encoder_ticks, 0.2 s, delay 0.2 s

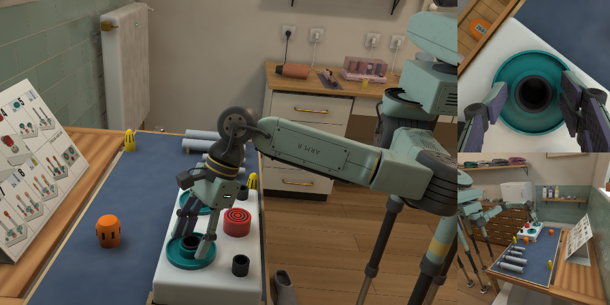R joints -83 98 81 96 97 85 -51, 728 350 108, 28 22 -93, 61 -79 0, 59. Torso joints 576. Base. Camera 671 929 603, 0 -89 -46, -100 -4 8
1105,3168,2971,3137,3155,3012,1464,59,576,0,0,2048

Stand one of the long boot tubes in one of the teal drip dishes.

1135,3209,2928,3118,3084,3068,1482,59,576,0,0,2048
